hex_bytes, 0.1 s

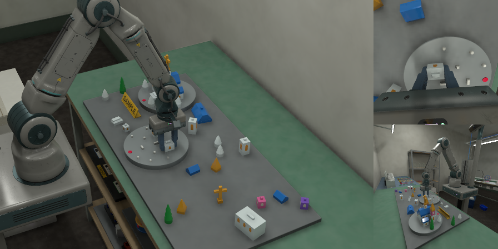R -63 1181 1432, 0 100 0, -89 0 -45, 33. Base. Camera 2052, 0 61 79, 100 0 0

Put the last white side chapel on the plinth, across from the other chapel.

8008008008078077FEFF6800800800
